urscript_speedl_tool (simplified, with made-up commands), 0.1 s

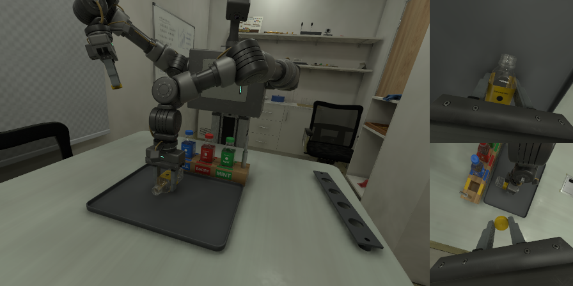R -296 54 640, 32 94 -10, 28 -20 -94, 30. L -127 349 562, 0 100 0, -95 0 31, 45. Base. Camera 370, 3 33 94, 100 -9 0

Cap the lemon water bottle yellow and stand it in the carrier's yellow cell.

right: speedl(in_tool([0.000, 0.000, 0.000, 0.00, 0.00, 0.00]), a=5)
right: rq_move(255)
left: speedl(in_tool([0.001, 0.002, -0.030, 0.00, 0.00, 0.00]), a=5)
left: rq_move(156)
set_base([0.000, 0.000, 0.00])
